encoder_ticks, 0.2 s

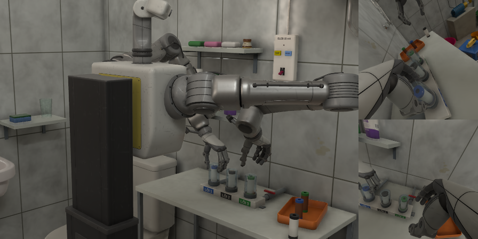R joints 71 71 -82 143 -147 66 -64, 452 -147 997, 7 37 -93, 99 -11 3, 57, tips 13 14 134, 25 87 135, 6 87 135, -11 88 131. L joints 104 38 -137 96 -152 -17 -114, 553 114 890, -1 0 -100, -13 99 0, 45, tips 14 -20 134, 25 -80 136, 6 -81 135, -11 -75 132. Torso joints 788. Base. Camera -857 -1099 1458, 69 70 -19, 71 -70 1
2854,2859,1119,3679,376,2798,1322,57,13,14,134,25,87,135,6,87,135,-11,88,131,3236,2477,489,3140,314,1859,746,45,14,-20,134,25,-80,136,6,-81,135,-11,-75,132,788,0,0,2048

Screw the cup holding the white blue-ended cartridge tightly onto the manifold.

2854,2858,1119,3678,376,2798,1322,58,13,15,134,25,87,135,6,87,135,-11,88,131,3232,2480,493,3139,316,1865,743,46,14,-19,134,25,-81,135,6,-82,135,-11,-76,132,788,0,0,2048
